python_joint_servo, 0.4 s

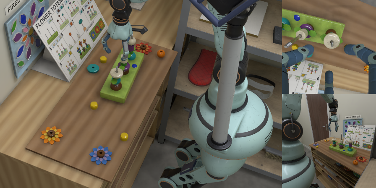R joints -12 7 112 -2 53 -71, 396 82 251, 0 0 -100, 10 99 0, 64, tips 0 -40 147, 35 20 147, -34 20 147. Torso joints 279. Base. Camera -184 1170 1378, 26 -62 -74, -88 -47 8
arm.servo_j([-0.206, 0.119, 1.962, -0.033, 0.933, -1.247])
arm.gripper.move(0.064)
arm.move_thumb(0.000, -0.040, 0.147)
arm.move_index(0.035, 0.020, 0.147)
arm.move_middle(-0.034, 0.020, 0.147)
torso.move(0.279)
base.move(0.000, 0.000, 0.000)

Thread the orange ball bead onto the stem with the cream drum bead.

arm.servo_j([-0.005, 0.025, 1.992, 0.003, 0.996, -1.443])
arm.move_index(0.035, 0.020, 0.146)
arm.move_middle(-0.035, 0.021, 0.147)
